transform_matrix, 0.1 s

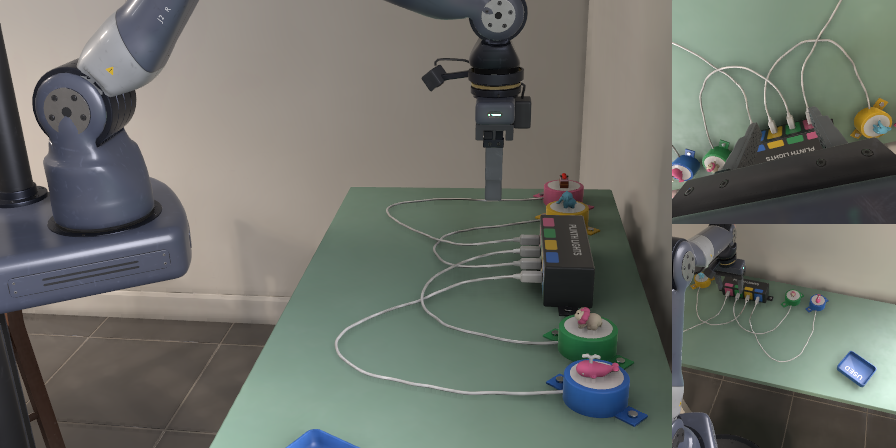R 550 -274 129, -1 0 -100, 53 85 0, 65. Base. Camera 8 -1176 492, 31 88 -37, 93 -35 -6
matrix: -0.851 0.525 -0.006 0.550 0.525 0.851 0.004 -0.274 0.007 0.001 -1.000 0.129; gripper: 0.065
base: 0.000 0.000 0.000

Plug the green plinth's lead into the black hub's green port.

done
